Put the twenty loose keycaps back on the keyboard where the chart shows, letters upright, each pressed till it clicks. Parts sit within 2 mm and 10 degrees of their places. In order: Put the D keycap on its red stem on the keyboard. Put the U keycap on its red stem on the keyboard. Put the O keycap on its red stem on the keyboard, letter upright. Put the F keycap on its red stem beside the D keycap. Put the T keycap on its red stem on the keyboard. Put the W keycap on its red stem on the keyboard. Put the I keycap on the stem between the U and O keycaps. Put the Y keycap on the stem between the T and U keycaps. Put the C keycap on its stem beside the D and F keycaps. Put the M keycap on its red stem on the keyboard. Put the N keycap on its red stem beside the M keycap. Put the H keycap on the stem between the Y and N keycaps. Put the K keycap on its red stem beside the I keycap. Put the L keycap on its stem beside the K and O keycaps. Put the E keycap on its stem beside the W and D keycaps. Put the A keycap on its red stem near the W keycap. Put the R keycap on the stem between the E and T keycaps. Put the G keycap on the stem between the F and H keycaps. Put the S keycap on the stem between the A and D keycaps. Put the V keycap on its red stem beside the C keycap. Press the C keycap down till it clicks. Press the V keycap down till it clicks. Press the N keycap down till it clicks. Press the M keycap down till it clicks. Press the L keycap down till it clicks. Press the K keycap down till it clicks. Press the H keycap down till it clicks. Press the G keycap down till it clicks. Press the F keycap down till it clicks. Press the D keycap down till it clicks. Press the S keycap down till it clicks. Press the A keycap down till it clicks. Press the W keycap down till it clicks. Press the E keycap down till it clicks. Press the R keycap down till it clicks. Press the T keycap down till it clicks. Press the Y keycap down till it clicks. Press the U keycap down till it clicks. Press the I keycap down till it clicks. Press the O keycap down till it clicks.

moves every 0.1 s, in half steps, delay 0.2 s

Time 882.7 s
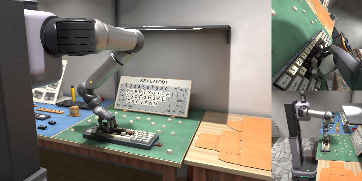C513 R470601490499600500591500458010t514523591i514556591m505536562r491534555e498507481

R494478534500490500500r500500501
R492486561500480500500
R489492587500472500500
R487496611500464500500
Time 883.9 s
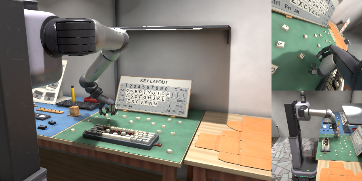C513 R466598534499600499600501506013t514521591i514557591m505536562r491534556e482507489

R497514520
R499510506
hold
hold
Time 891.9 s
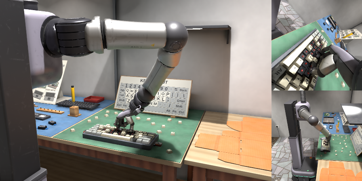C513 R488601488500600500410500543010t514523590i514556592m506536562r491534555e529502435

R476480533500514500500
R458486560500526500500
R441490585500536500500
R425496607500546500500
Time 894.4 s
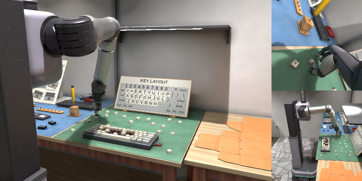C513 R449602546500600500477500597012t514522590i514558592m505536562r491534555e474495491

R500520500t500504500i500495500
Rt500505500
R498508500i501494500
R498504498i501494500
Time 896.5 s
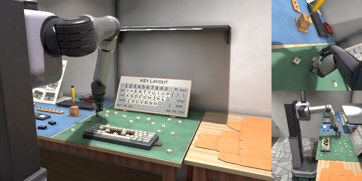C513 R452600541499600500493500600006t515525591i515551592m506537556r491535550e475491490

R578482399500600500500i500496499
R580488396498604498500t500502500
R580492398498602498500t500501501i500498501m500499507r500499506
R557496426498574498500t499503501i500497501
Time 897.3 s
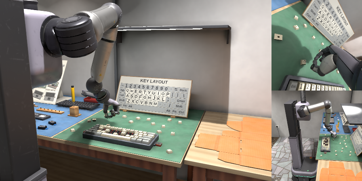C513 R472596517500600500570500571000t514531590i516543592m506536562r491534556e477483488

Rt501500500i500499499
R493492505498494498500t500498500i500501499
R486478512495486493500t500492500i499508499
R472476522488472486500t499488501i498514500
R458482534484460477500t500489500i498514500e457484503
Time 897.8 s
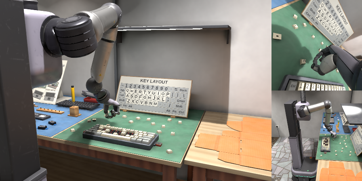C513 R471595517500600499570500572000t514532591i516544592m506536563r491534556e476481488

R444496543479446470500e466510509
R435504552480438462500t500497499e480530513
R430512555481432458500e485546516
R430514555485432455500e487556516
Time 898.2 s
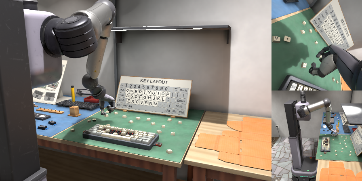C513 R465592522515599492551500586014t514521591i514558592m506536563r491534556e470482489

R433518552489434456500e483562515
R436522546493438458500e480562513
R447530540496448465500e486566510
R459540530498460473500e491568507
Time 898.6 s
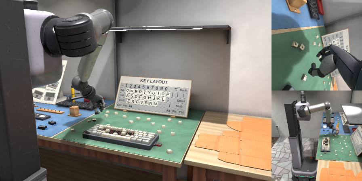C513 R455594532542591494515500599015t514520590i514559592m506536563r491534556e467492492

R475536518501474482500e495552503
hold
hold
R498504500
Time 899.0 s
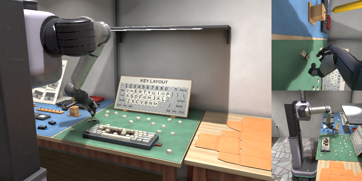C513 R449599537555584503494501600015t514520590i514559592m506536563r491534556e465500492

hold
hold
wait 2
R500514500
R500524500500498500500e508526499
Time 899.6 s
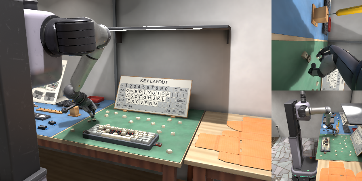C513 R448600537556583505492500600015t514520590i514559592m506536563r491534556e465502493

R500532500e512534498
R500530500e517536497
R500524500e515528496
R498518498t501504500i501496500e515522496
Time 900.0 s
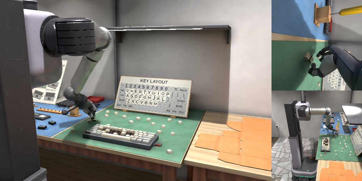C513 R448603537556583505491500600015t514520590i514559592m506536563r491534556e466505492

Rt501505500i501495500
Ri501495500
R500502500i500495500
Ri500495500
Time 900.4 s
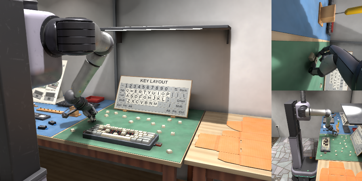C513 R448606537556583505491500600011t514523591i515556592m506536563r491534556e468510492

Ri500497500
Rt499500499i500498499m500500499r500500499
Rm500500497r500500498
Rt500503499i501497499r500500497
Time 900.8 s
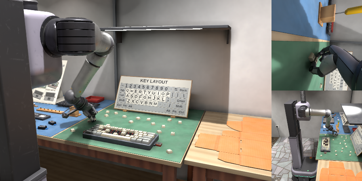C513 R448606537556583505491500600007t515524591i515552592m506536563r491534556e468510492

Rm500500497
Rm500500498r500500498
Rm500500498r500501498
hold
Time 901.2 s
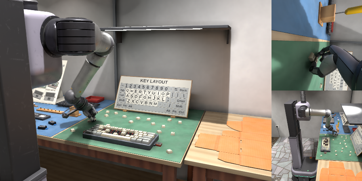C513 R448606537556583505491500600006t514525590i515551592m506537559r491534552e468510492

hold
R498490498
R500480498500502502500
R506470499500506510500
R514468500499514520500
R529470499500524536500
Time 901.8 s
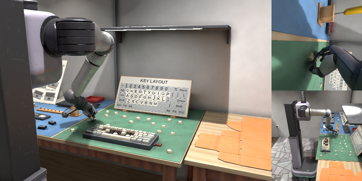C513 R448605537556583505491500600006t514525590i515551592m506536558r491535551e468508492

R541476497502534551500
R551484496506542564500
R558492495508548572500
R560498494516552576500
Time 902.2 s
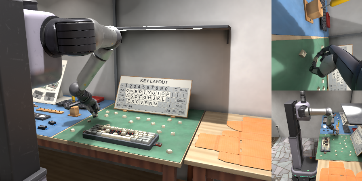C513 R452600537541591500502499600006t514525590i515551592m506536558r491535551e478503490

R562500492522554577500e628532424
R562502490528554576500e622550411
R560504492533552572500e615564395
R556510491535550567500
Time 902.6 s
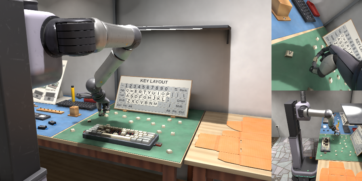C513 R460599536499600501531499595006t514525590i515551592m506536558r491535551e498504482

R550518490535546557500
R542526493531536544500
R531532495525526531500
R517532497517516519500
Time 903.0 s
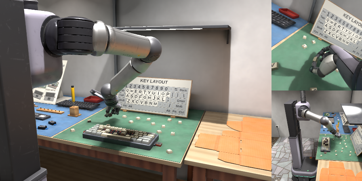C513 R469600535463588528560500580006t514525590i515551592m506536558r491535551e516518462

R507528497
R500520500
Rt501501499i500498499
Rt500501500i500499500
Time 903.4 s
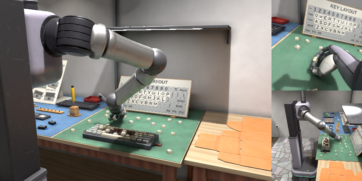C513 R473605535456581540567500574006t514525590i515551592m506536558r491535551e516525458

Rt500499500i500501500
Rt499497500i500502500
Rt499496501i500504499
Rt499495501i499505500
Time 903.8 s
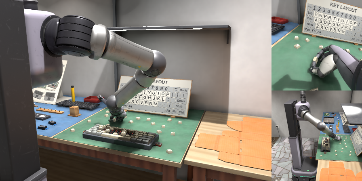C513 R473605536456581540567500574007t515525591i515552592m506536558r491535551e516525458

Rt500497500i499506500m500500502r500499502
Rt500499499m500500503r500499503
Rm500500504r500499503
Rr500500502
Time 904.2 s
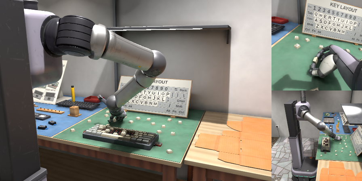C513 R473605535456581540567500574015t514519591i514558592m506536559r491534552e516525458

hold
Rr500500501
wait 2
R498488500
R498478500498500498500
R498476500491500490500
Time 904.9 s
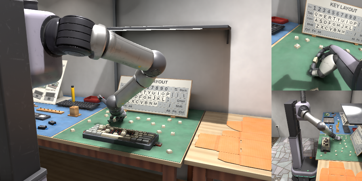C513 R473605535456581540567500574015t514520590i514559592m506536562r491534555e516525458

R498484502483498481500
R498492502471498467500e479454551
R497494504459496453500e460444572
R495494503447496440500
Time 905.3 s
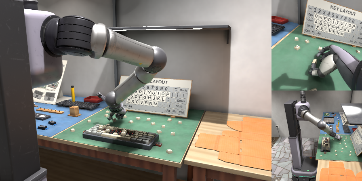C513 R473602535460584537567500574015t514520590i514559592m506536562r491534555e516521460

R495494503441496431500
R495494503435496426500e397458596
R495492503436496424500
R494492501439496429500
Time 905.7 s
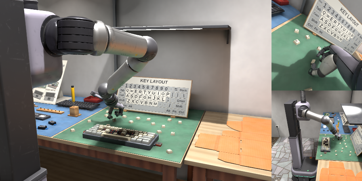C513 R473602535492599508565499576015t514520590i514559592m506536562r491534555e503511477

R494494501444496434500
R492496501456498448500
R494498501468498460500
R494498499482500477500
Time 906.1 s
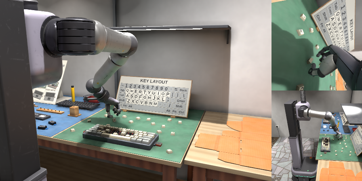C513 R474600535531592475563500577015t514520590i514559592m506536562r491534555e485511487

hold
R498500500497500495500
R500502500
hold
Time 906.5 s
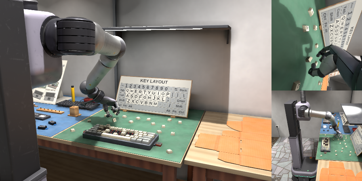C513 R474600534543583465563500577015t514520590i514559592m506536562r491534555e480513489

hold
hold
R498514498500498500500
R498524498500496500500
R498532500
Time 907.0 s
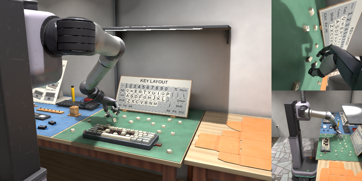C513 R474600534543583465563500578015t514520590i514559592m506536562r491534555e479513489

R498530500500496500500
R498524500
R498516500t501504500i500495500
R500508500t501505500
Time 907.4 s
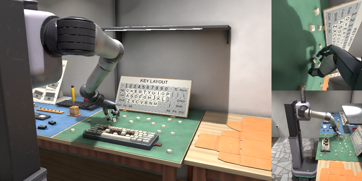C513 R474605534544583465561500579015t514520590i514559592m506536562r491534555e478517489

Ri501495500
Ri501495500
Ri501495500
Rt500501500i500495500
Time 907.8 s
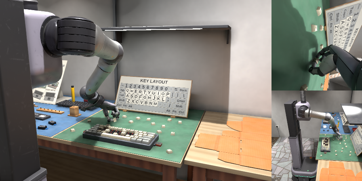C513 R474606534544583466561500579009t515524590i515554592m506536562r491534555e477518489

Rt500502500i500494500
Rt500500499i500498499
Rt500501499m500500498r500500498
Rt501504499i501496498m500500497
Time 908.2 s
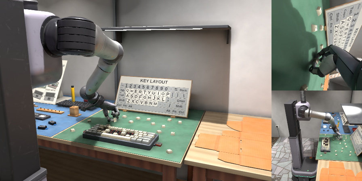C513 R474606534544583466561500579006t514524591i515550593m506536562r491534555e477518489

Rr500500497
Rt500504499m500500498
hold
hold
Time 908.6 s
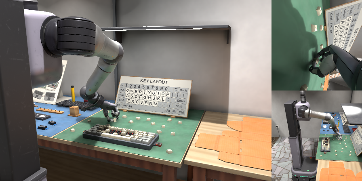C513 R474606534544583466561500579006t515525591i515550593m506536559r491534553e477518489

R498498500t500503499m500500499r500501499
R498494500502500502500
R500490498507500509500
R502490498515500519500
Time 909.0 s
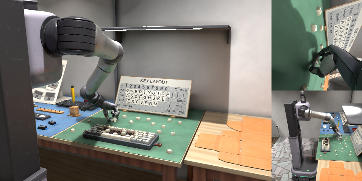C513 R474605534544583466561500579006t515525591i515550593m506537558r491534552e477518489

R502494498527500535500
R503496496538502549500e593470467
R503498496548502563500
R503498494555500572500
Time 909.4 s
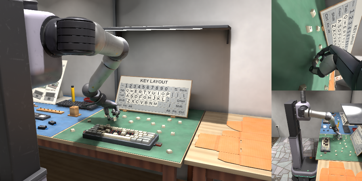C513 R474604535530593477561500579006t515525591i515549593m506537558r491535551e487513487

R503500494558500577500e624504413
R501500494560500579500
R501504494557500574500
R501504494552500567500
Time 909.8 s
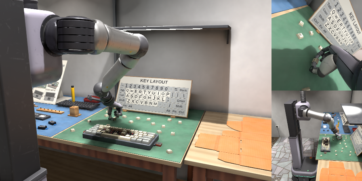C513 R474604535494600505561500579006t515525591i515549593m506537558r491535551e502511478

R501508494542500554500
R501510496532500540500
R500510498518500523500
R500510498
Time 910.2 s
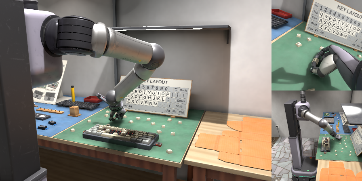C513 R473604536458584533561500579005t515525591i515549593m506537558r491535551e516522460

R500508500
Rt500502499i500498499
Rt500501500i500499500
Rt500499500i500501500
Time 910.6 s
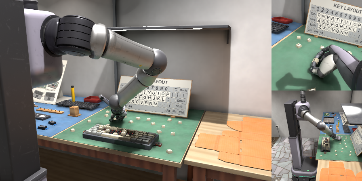C513 R473605536453581536561500579006t515525591i515549593m506537558r491535551e517524457

R498504500t500498500i500502500
Rt500496501i500504500
Rt500495500i500505499
Rt499495499i499508499m500500502r500499502
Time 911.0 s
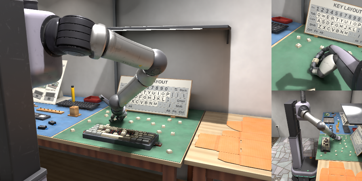C513 R473605535454581536561500579008t515523591i515551593m506537558r491535551e517524457

Rt500499499m500500503r500499503
Rm500500504r500499503
Rt500501500r500500502
Rr500500502
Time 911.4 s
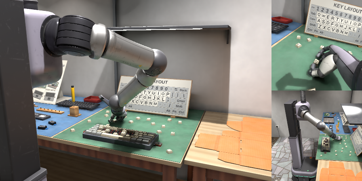C513 R473605535454581536561500579016t514519591i514558592m506536560r491534553e517524457

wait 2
R498488500
R498476500t500501500i500499500
R498476500495500493500t500504499i500496499r500500499
R498484500488500484500t500501500i500499500r501500500
